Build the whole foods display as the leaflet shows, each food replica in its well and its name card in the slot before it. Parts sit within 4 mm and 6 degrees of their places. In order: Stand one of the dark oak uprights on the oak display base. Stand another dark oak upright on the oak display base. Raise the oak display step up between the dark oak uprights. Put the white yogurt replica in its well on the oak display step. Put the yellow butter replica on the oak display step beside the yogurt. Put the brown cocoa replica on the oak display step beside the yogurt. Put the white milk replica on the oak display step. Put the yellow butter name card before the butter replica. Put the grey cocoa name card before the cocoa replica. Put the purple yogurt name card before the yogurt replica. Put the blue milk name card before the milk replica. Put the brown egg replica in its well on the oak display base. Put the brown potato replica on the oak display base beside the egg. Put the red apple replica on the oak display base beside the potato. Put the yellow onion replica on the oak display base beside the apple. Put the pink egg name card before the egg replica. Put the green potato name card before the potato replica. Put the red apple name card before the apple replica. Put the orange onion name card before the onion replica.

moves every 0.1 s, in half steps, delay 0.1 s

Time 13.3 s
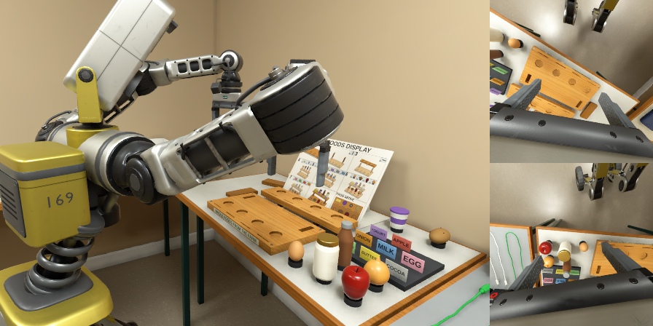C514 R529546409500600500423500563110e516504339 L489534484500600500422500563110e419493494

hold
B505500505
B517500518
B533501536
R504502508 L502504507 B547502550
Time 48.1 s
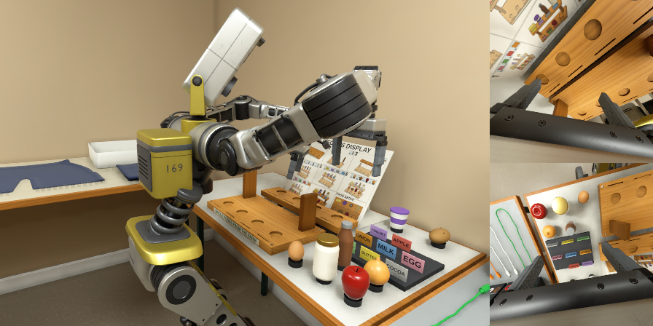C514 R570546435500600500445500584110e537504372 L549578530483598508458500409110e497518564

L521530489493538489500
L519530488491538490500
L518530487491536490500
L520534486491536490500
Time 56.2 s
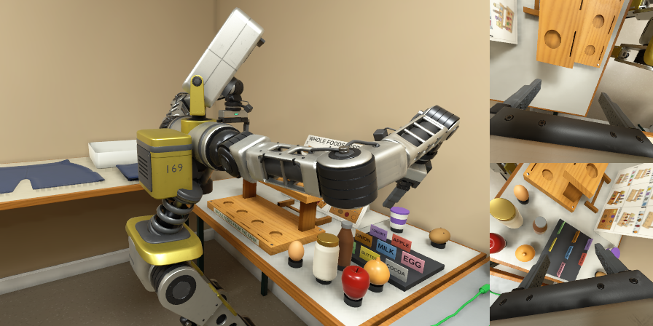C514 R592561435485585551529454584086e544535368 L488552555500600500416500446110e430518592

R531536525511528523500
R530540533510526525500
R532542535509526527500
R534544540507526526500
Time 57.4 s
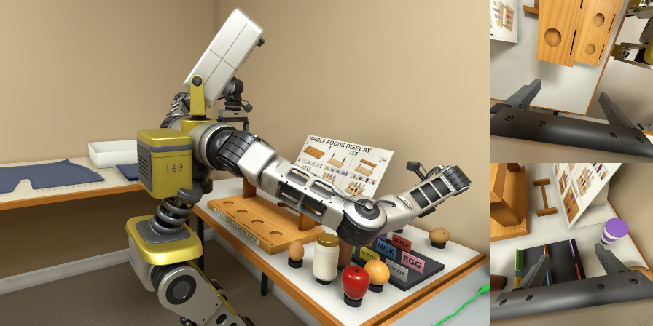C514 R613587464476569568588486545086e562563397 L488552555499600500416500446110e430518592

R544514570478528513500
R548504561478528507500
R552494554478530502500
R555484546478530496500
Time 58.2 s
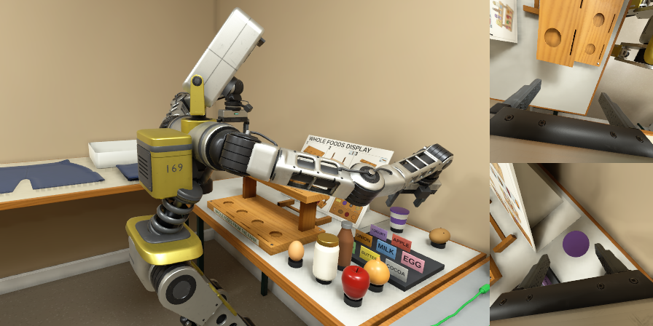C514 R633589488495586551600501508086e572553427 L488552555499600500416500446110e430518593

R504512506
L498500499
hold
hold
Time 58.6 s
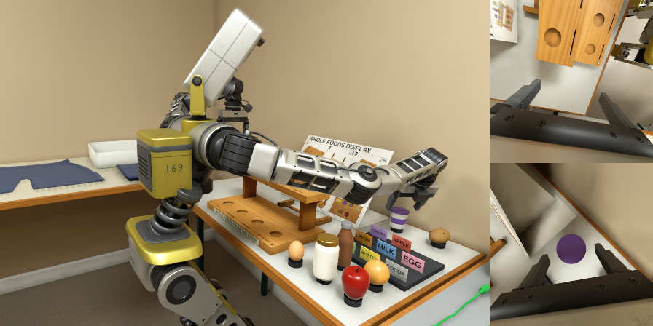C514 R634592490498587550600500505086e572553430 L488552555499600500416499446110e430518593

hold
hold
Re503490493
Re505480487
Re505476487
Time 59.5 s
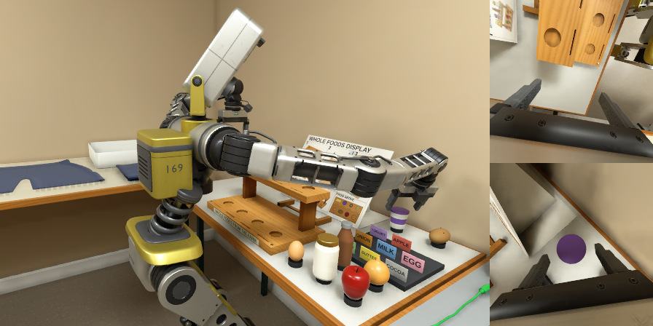C514 R634593490498587550600500505086e573548427 L488552555499600500416499446110e430518592

Re503478497
Re501478496
Re503478499
Re501474498
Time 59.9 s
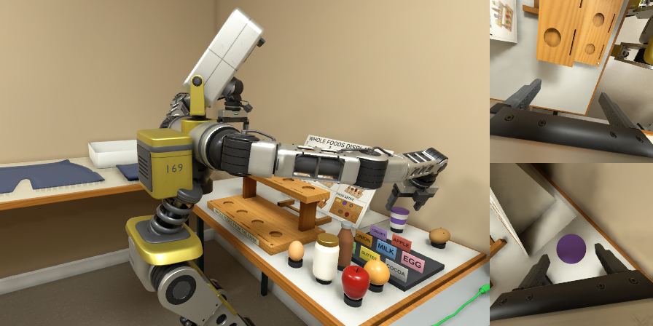C514 R634593490498587550600500505086e574543426 L488552555499600500416499446110e430518593

Re502476501
hold
hold
hold
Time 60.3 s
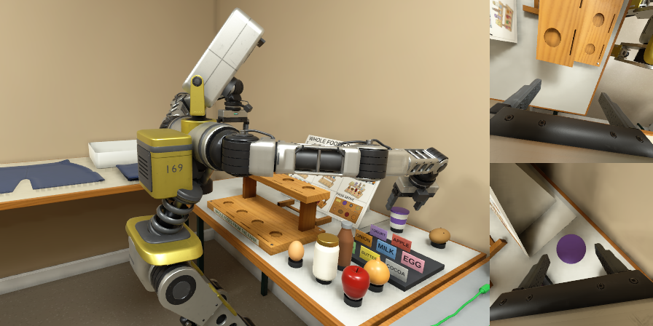C514 R634592490498587550600500505086e574539426 L488552555499600500416499446110e430518592

R498516510
R497532518
R498538523
R500534522502502501500
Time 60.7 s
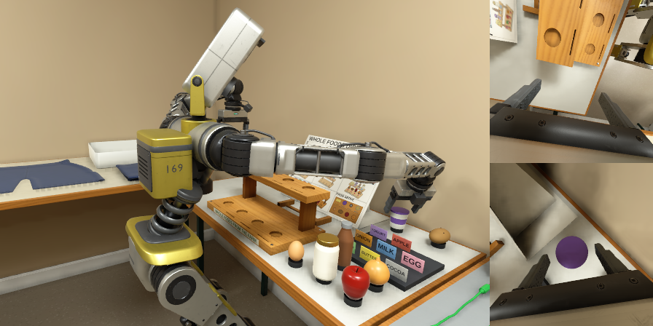C514 R634597493498587550600500505086e574540428 L488552555499600500416499446110e430518592

R500522513
R500508504500500500500
hold
hold
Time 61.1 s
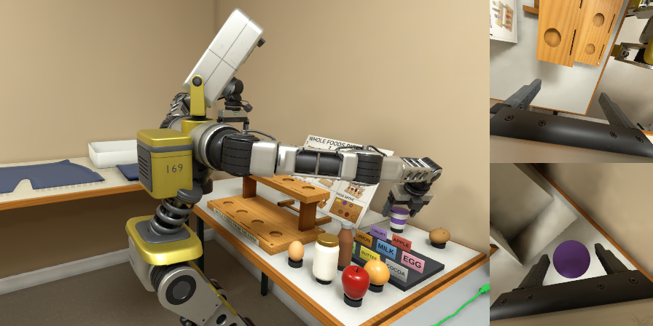C514 R634600495498586550600500505086e574543431 L488552555499600500416500446110e430518592

R500500500500500500468
hold
hold
hold
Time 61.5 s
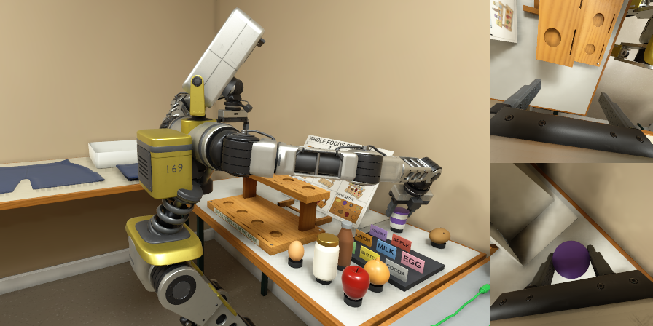C514 R634600495498586550600500505059e573543431 L488552555499600500416499446110e430518592

hold
R501500498500500500495
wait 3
R492474499
R482446496
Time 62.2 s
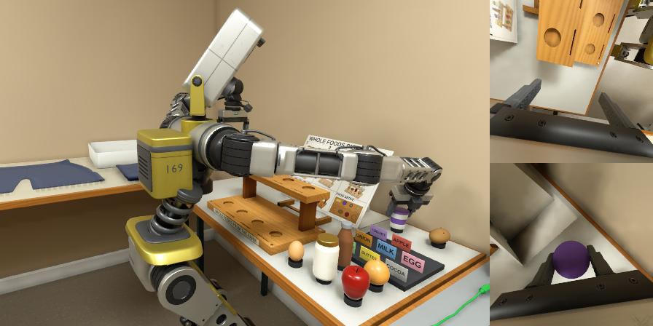C514 R634600495497586550600500505059e573543431 L488552555499600500416499446110e430518592

R459428489500498500500
R434430482
R419434478500496500500e486458407
R410434477500494500500e480460416
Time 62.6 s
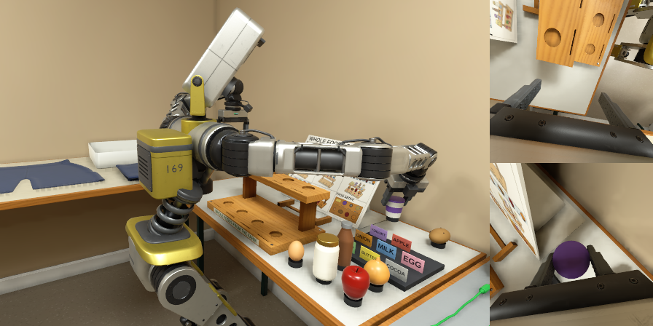C514 R626588493497587550600500505059e573536417 L488552555499600500416499446110e430518592

R404438477499492502500e477468425
R404440477501492503500e473476430
R404440477501492503500
R404440477499492502500
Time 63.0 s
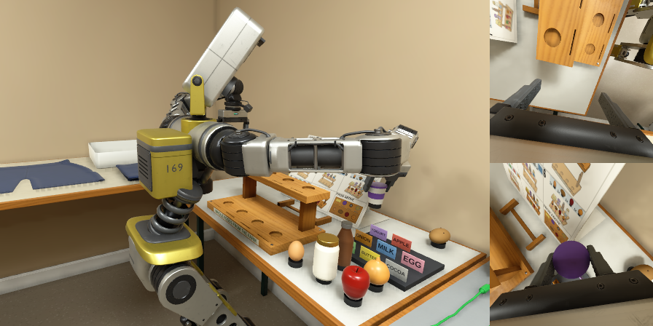C514 R606575488495587550600500510059e568529401 L488552555499600500416499446110e430518593

R402442482500492500500
R400444488500492500500
R399448503499492502500
R396452515499492502500
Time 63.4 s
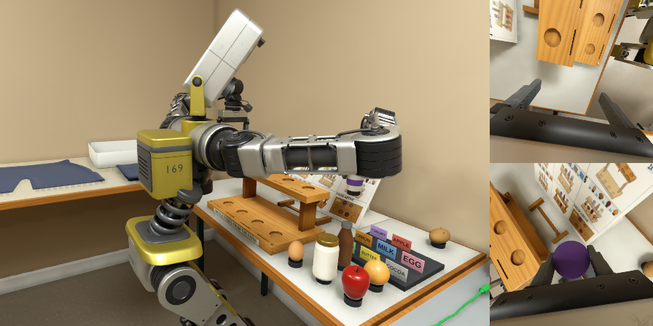C514 R586563484493587550599499515059e563526390 L488552555499600500416499446110e430518592

R397460530499492502500
R401466542500492500500e509468527
R406476557502492501500e515464544
R409484566502492501500e520464561
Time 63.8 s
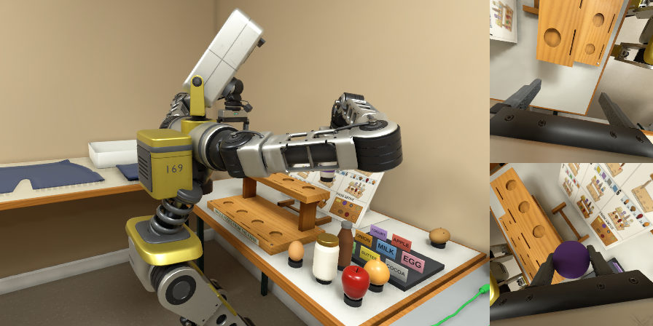C514 R564554489490587549598500520059e563522392 L488552555499600500416499446110e430518592

R414490575499492502500e523462577
R420494581500492500500e519460591
R425500585502492501500e514462595
R425502585502494501500
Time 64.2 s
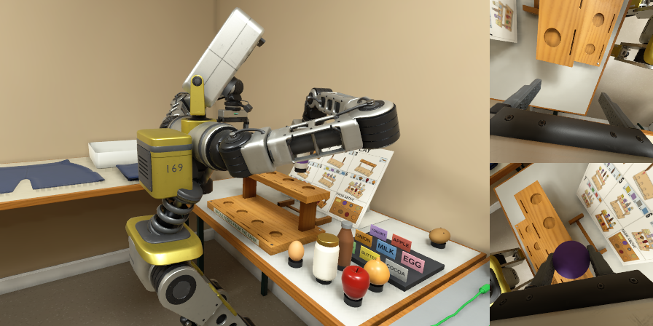C514 R546552504487587548597500526059e567513408 L488552555499600500416499446110e430518593

R428508584500494500500
R431514581
R446526563502498501500
R463534542
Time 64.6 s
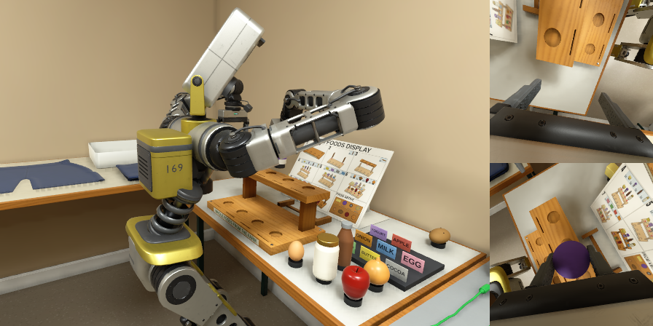C514 R530554522485587547595500530059e568507430 L488552555499600500416499446110e430518592

R483526522
hold
hold
hold
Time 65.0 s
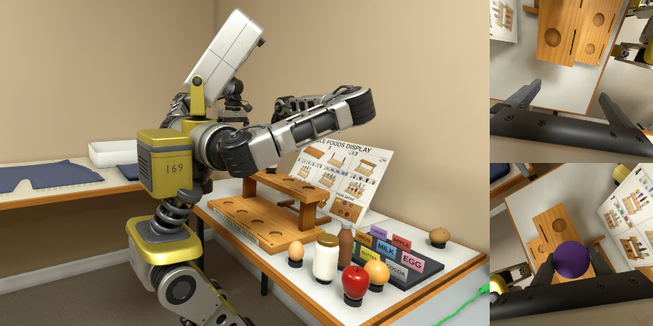C514 R525559528485586548595500530059e567507438 L488552555499600500416499446110e430518592

hold
R500506500
R500512500500498500500
R501514498
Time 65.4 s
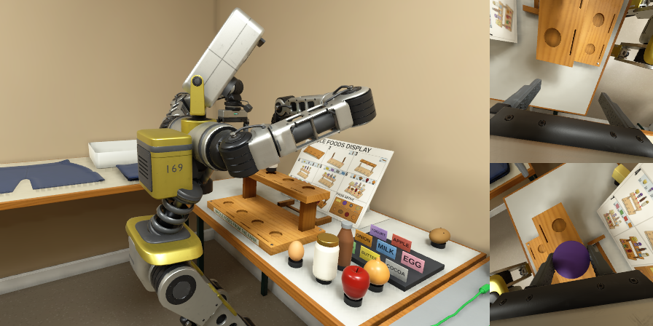C514 R525559528485586548595500530059e567507438 L488552555499600500416499446110e430518592

R501514498
R500514500
R500512500
R500506500
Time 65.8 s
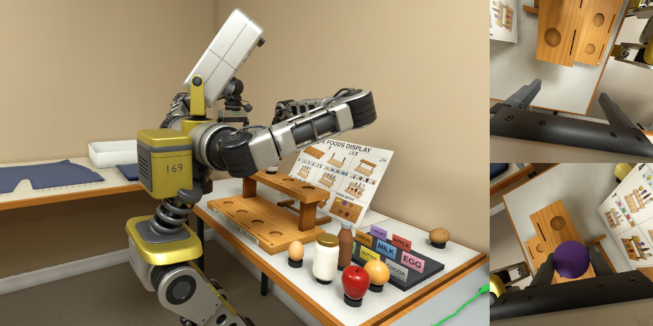C514 R526562528484586548595500531059e568509438 L488552555499600500416499446110e430518592

hold
hold
R500502500498500499518
hold
R500500500500500500500
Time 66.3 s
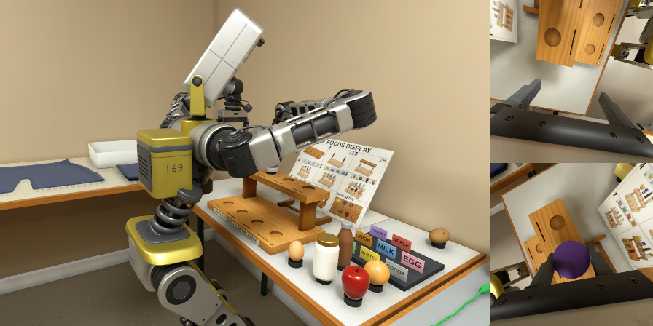C514 R526563528485587548595500531063e568509438 L488552555499600500416499446110e430518592

hold
hold
hold
R504480489 L484500532498494499491
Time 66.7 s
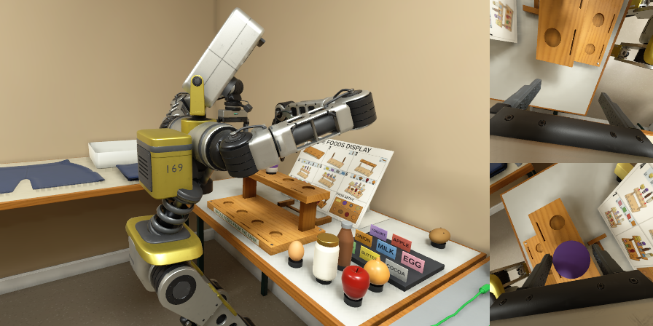C514 R526563528485587548595500531077e568509438 L488552555499600500416499446110e430518592

R509456476 L469500565497488497500
R516434468e495478456 L472500586495478496500
R524426464e493478450 L492500591493470495500
R534414461e492482448 L516502589492466493500
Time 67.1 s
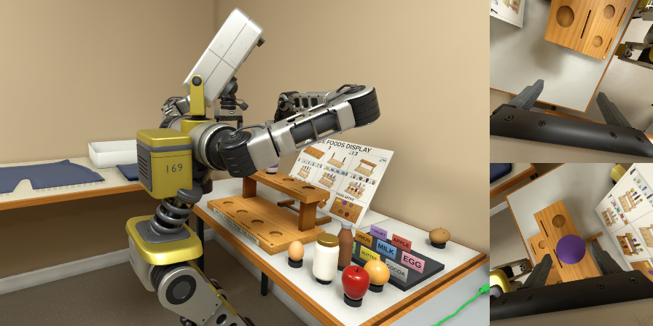C514 R528553523485586548595500531077e567507432 L483552569502600497423499436101e420524592

R538408456e491486450 L534502585492464493500
R538404455e490484453 L550500578495464492500
R538406456 L563500573496464492500
R534414461 L572500565496462492500
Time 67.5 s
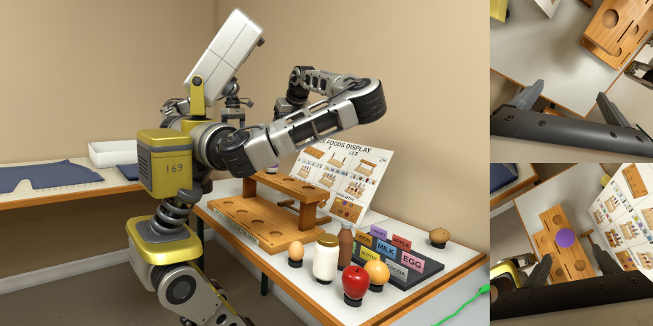C514 R536533513484586548595500531077e566503421 L491552586509599492442499419101e418526592

R530428466 L576500560495462490500
R518458481 L579500557496464488500
R507484494 L581498558498464489500e554480503
L581498558498464489500
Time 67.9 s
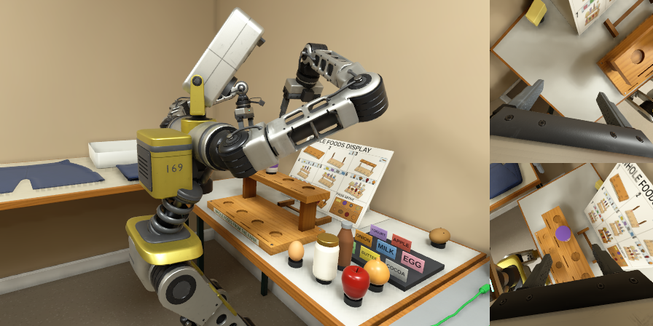C514 R541521508484586548595500531077e564501416 L506552599518598492465499406101e428524594

L581498558500462489500
L581502556500462489500
L584504555500464489500
L585506553500464487500
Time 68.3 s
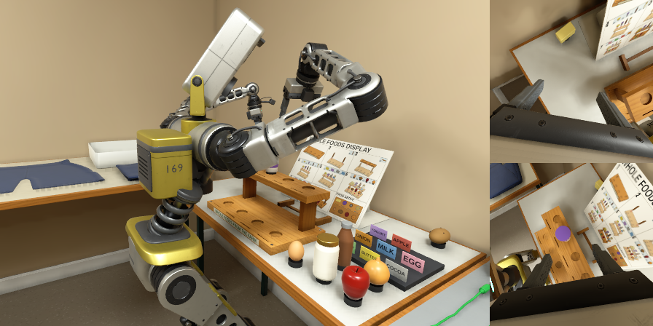C514 R541521508485587548595500531077e564501417 L522552612526596497492499400101e440521594

L586514549502464488500
L585524542502464488500
L584534533502462488500
L580548521504462489500
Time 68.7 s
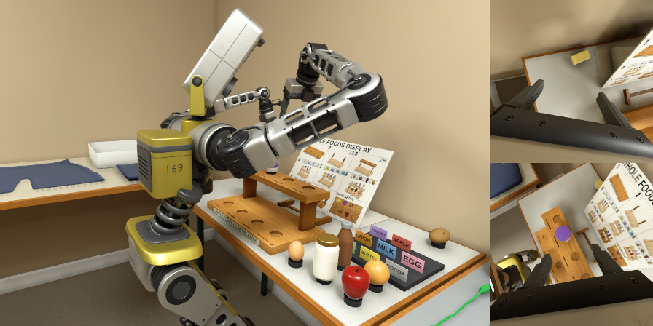C514 R541521508485587548595500531077e564501417 L539556622533594505518499402101e455521592

L573560506504464489500
L562570489504464489500
L549576478506464489500
L539578470506464489500
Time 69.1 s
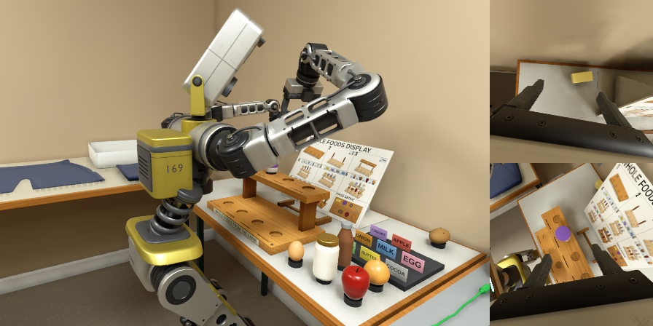C514 R541521508485587548595500531077e564501417 L553569623537591517543499410101e464526590

L533580468506464489500e510520497
L531586469505468491500e520518492
L529590473505472493500e532528489
L529586481504482495500
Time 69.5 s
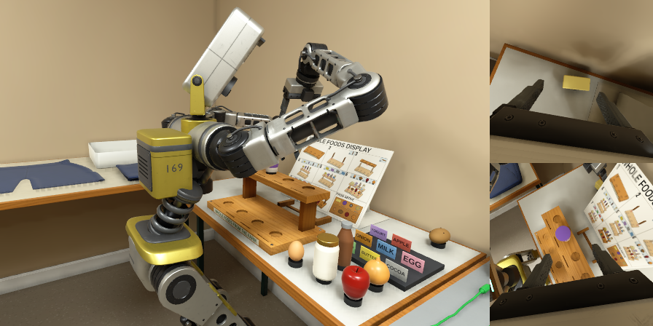C514 R541521508485587548595500531077e564501417 L560587617537588530564500423101e467531589

L522574491
L514544497501498498500
hold
hold
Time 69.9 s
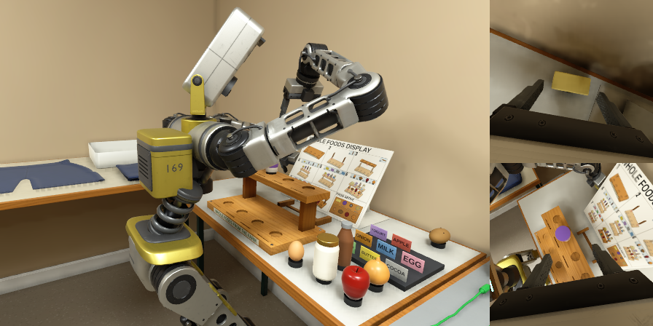C514 R541521508484587548595500531077e564501417 L564600615537587534568499427101e473537587

hold
hold
hold
L507518509499498502500
L516538519
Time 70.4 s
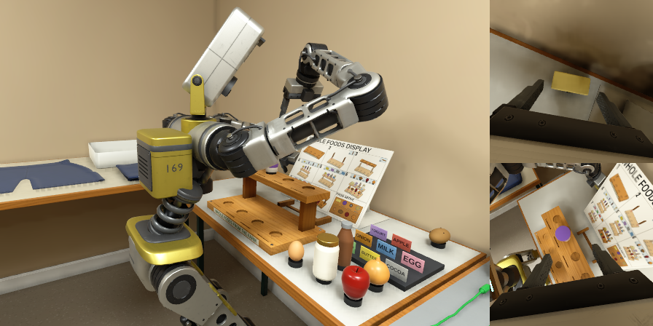C514 R541521508485587548595500531077e564501417 L564600615537587534568499427101e473537587

L520548520
L517540517503500499500
L509524510
hold
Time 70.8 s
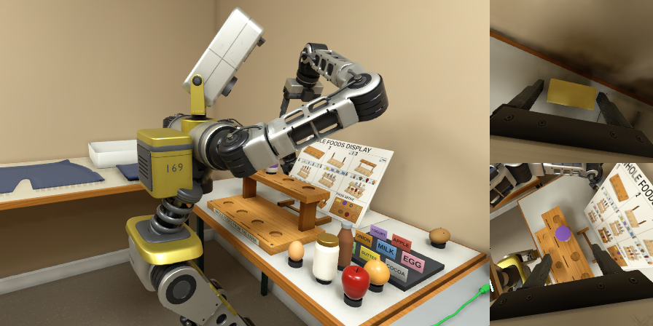C514 R541521508485587548595500531077e564501417 L567609619536587535569500428101e479543583

hold
hold
L500500500500500500468
hold
hold
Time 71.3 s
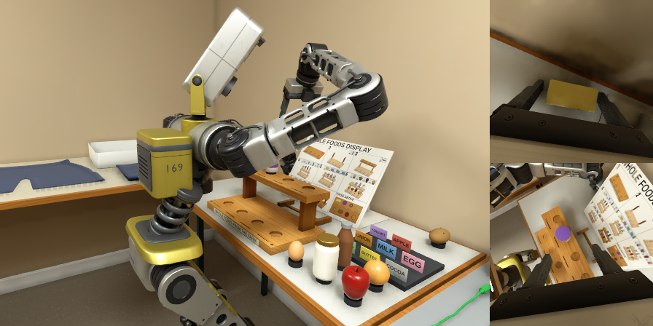C514 R541521508485587548595500531077e564501417 L567609619536587535569500428093e480544582

hold
hold
L500500500500500500494
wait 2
L494476500
L482452502
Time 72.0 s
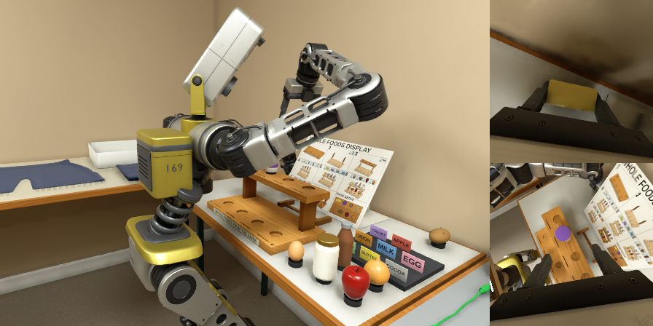C514 R541521508484587548595500531077e564501417 L567609619536587535569500428075e480544582

L455436507500498500500
L429440508
L413444510500498500500
L407448510497496501500
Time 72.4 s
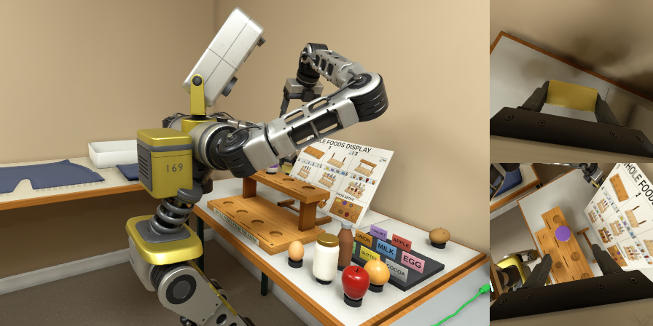C514 R541521508484587548595500531077e564501417 L556597620536586535570500428075e469537589

L402452510
L400454510500498500500
L400456512500496500500e398482511
L401456512e405482503
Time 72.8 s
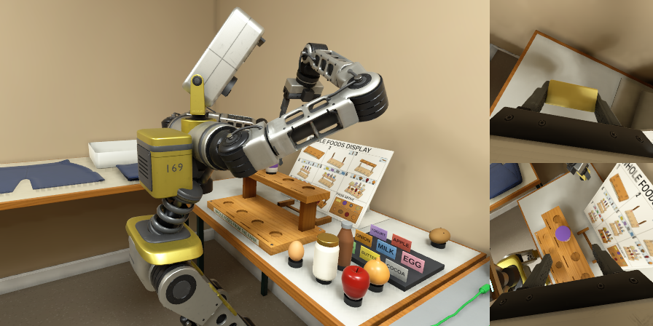C514 R541521508484587548595500531077e564501417 L536587622535586536571500430075e448532595

L402458510499496502500
L400458510
L400456512500496500500
L400456512
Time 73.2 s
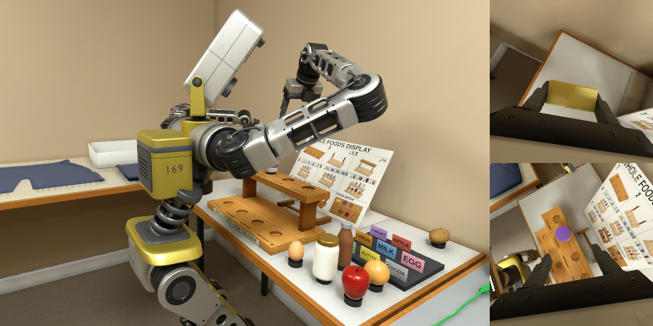C514 R541521508484587548595500531077e564501417 L515578624534587537573500432075e428530594

L400458512499496502500
L402458510
L413462510500498500500
L426468509
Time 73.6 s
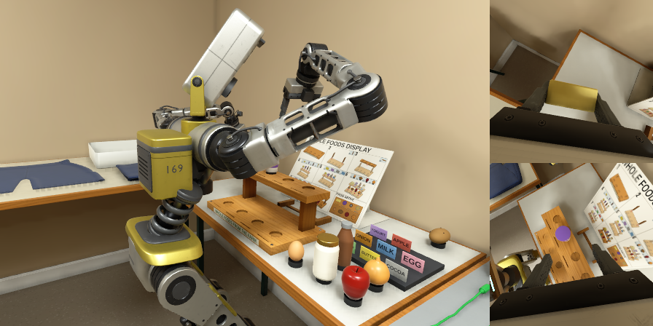C514 R541521508484587548595500531077e564501417 L495569626533587537574500433075e409533589

L456480505
hold
hold
hold
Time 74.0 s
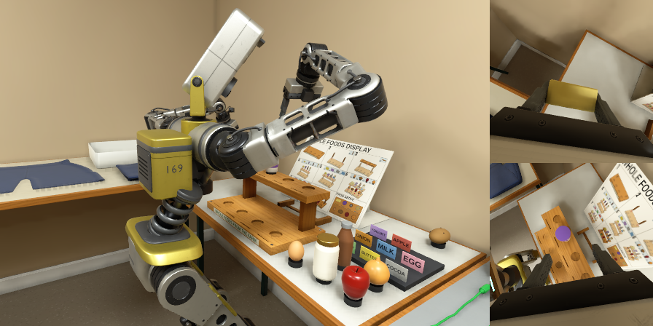C514 R541521508484587548595500531077e564501417 L487565627533587537575500434075e402536586

hold
R500492500e499486497 L499492502e500488500
R500478500e499474497 L500478500e500474500
R500464500e499462497 L500462500e500462500
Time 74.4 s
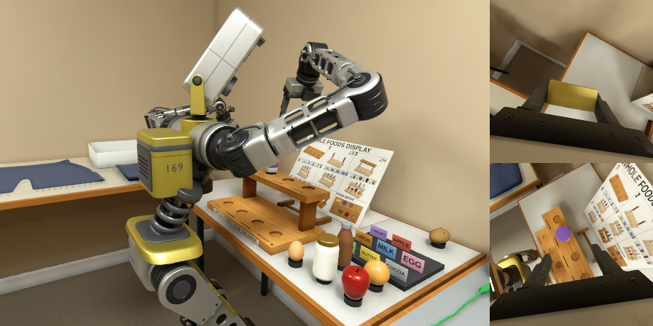C514 R541519508484587548595500531077e564500417 L487564627533587537575500434075e402535586

R500454500e499456502 L500452500e502458501
R500446500e497452503 L500444500e504454501
R498450499e499454502 L500450500e502456501
R500454500e500456500 L500456500e502456501
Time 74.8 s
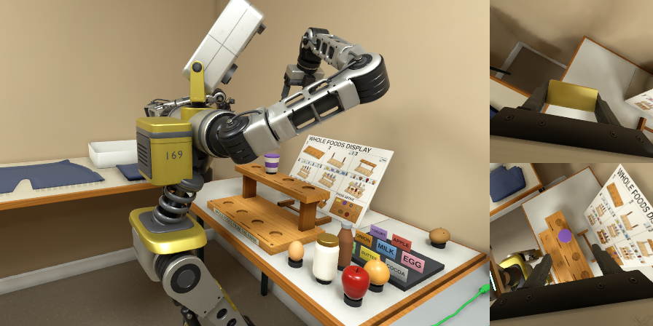C514 R541509508484587548595500531077e563491417 L487554627533587537575500434075e402526586

R500460500e500458500 L500460500e500458500
R500458500e500458500 L500458500e500458500
R501458498e500460500 L500458500e500458500
R500460500e500460500 L500458500e500458500
